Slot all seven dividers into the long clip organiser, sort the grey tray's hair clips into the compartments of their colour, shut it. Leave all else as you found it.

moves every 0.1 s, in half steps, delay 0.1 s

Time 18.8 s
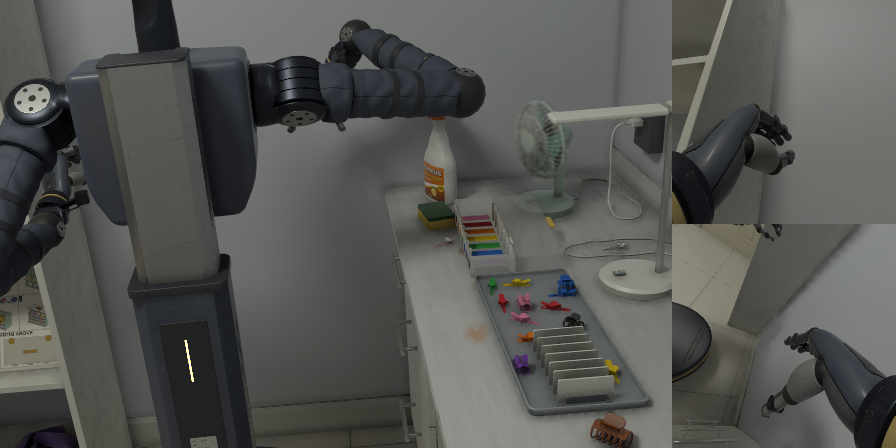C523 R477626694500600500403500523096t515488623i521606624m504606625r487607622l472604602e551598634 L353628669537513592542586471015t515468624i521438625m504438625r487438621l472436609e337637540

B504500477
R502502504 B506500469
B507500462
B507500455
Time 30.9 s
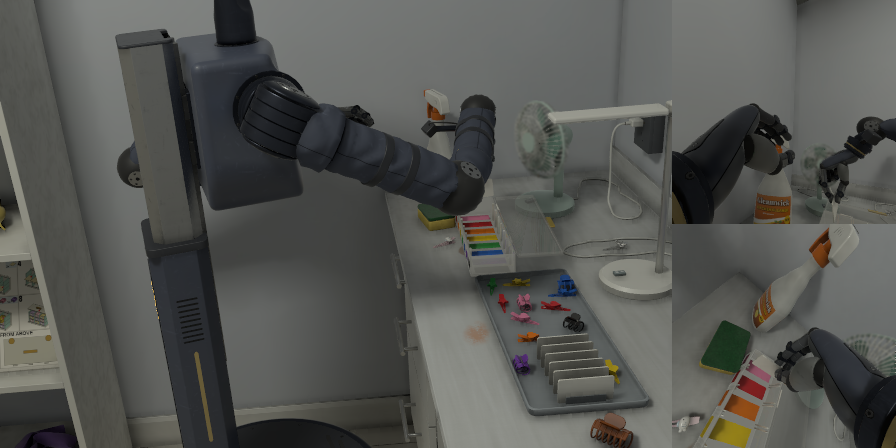C523 R563661679509599504504496600000t515541624i524554625m506553625r490543555l478542551e540624577 L505628693598513484480586453015t515468624i521438625m504438625r487438621l472436609e377637681

R500504500
hold
hold
hold
R502498498500494500500
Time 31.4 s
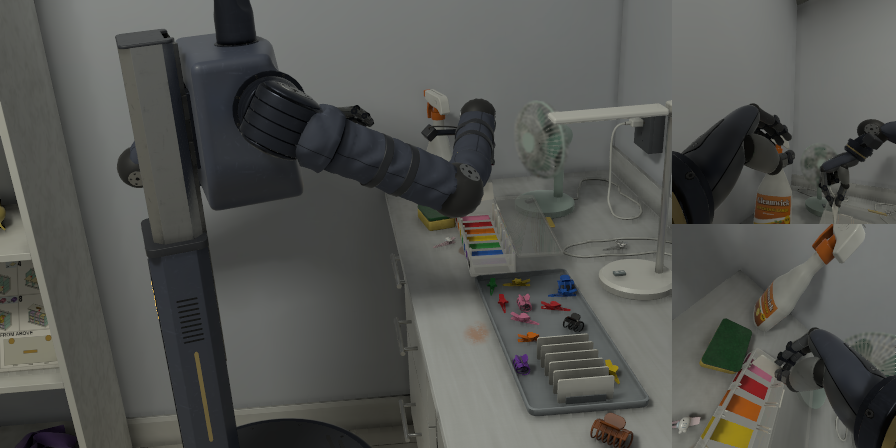C523 R563662679509599504504496600000t515541624i524554625m506553625r490543555l478542551e540625577 L505628693598513484480586453015t515468624i521438625m504438625r487438621l472436609e377637681

R504498498502488500500
R504498498502490500500
hold
hold
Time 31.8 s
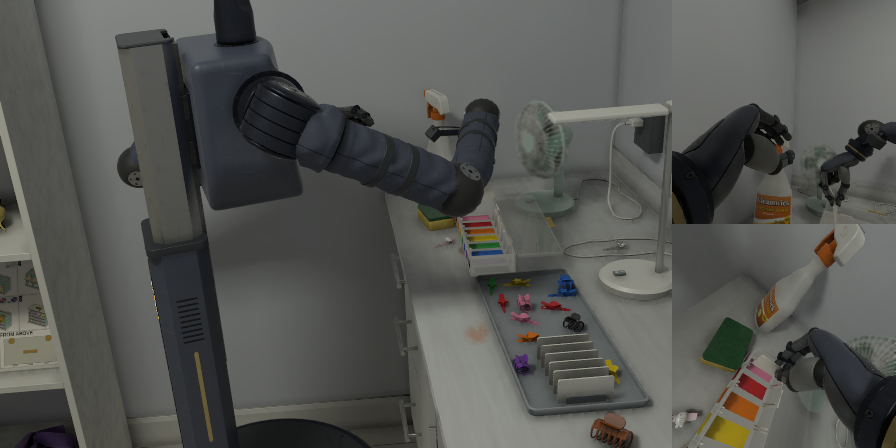C523 R564662679509599505498495600000t515541624i524554625m506553625r490543555l478542551e540625577 L505628693598513484480586453015t515468624i521438625m504438625r487438621l472436609e377637681

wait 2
R500502500
R498504500498500500500
R498506500t500510497i498494498
R498506500
